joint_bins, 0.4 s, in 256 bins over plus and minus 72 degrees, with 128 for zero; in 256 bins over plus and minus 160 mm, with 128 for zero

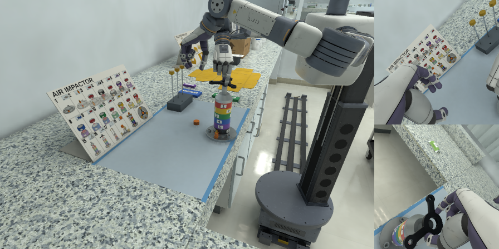R joints 89 2 -79 76 100 -66 -21, 499 181 260, 0 0 -100, -6 100 0, 26, tips 15 19 124, 15 75 125, 6 45 63, -10 42 56, -22 42 51. L joints 101 55 -82 89 93 -71 5, 619 269 343, 0 0 -100, -86 50 0, 37, tips 15 -21 124, 24 -72 125, 6 -73 126, -10 -40 66, -21 -39 60. Torso joints 698. Base. Camera 594 1094 567, 6 -87 -49, -100 -6 0

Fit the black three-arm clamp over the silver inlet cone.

127 128 126 128 128 130 126 30 128 128 128 128 128 128 128 128 128 128 128 128 128 128 128 128 128 128 128 128 128 128 101 128 128 128 128 128 128 128 128 128 128 128 128 128 128 128 129 128 128 128
